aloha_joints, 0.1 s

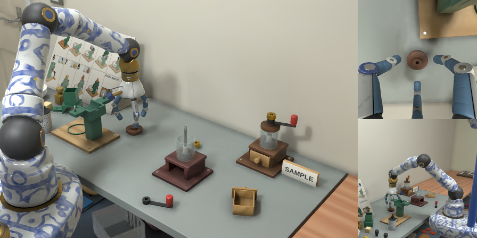R joints -24 44 -45 95 36 56 -70, 555 -62 918, 1 0 -100, 80 60 1, 77, tips 0 -47 146, 40 23 146, -40 23 146. Torso joints 538. Base. Camera -769 -728 1708, 82 31 -47, 35 -94 0
[-0.415, 0.766, -0.779, 1.653, 0.628, 0.975, -1.230, 0.54, 0.000, -0.047, 0.146, 0.040, 0.023, 0.146, -0.040, 0.023, 0.146, 0.538, 0.000, 0.000, 0.000]

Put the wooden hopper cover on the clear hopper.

[-0.412, 0.771, -0.774, 1.655, 0.632, 0.969, -1.232, 0.54, 0.000, -0.047, 0.146, 0.040, 0.023, 0.146, -0.041, 0.023, 0.146, 0.538, 0.000, 0.000, 0.000]
